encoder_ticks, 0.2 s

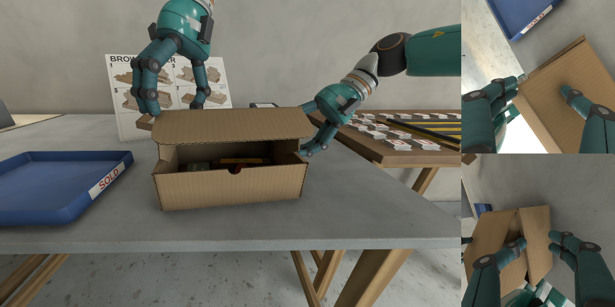R joints 70 55 -51 76 -67 70 -69, 554 -140 70, -4 68 -73, 5 -73 -68, 34, tips 0 -27 146, 12 24 147, -12 24 147. L joints 112 38 -87 77 -69 102 29, 474 92 161, -29 23 -93, 79 -50 -36, 70, tips 0 45 145, 12 -41 147, -12 -42 147. Torso joints 447. Base. Head 0 26. Camera 195 0 219, 90 0 -44, 0 -100 0
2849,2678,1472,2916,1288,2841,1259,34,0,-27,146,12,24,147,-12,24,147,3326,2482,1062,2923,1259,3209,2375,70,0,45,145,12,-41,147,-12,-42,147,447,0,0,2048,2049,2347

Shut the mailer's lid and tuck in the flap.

2850,2672,1459,2909,1272,2841,1262,19,0,-10,142,12,24,147,-12,25,147,3331,2472,1058,2914,1305,3158,2586,71,0,46,145,12,-41,147,-12,-43,147,446,0,0,2048,2047,2347
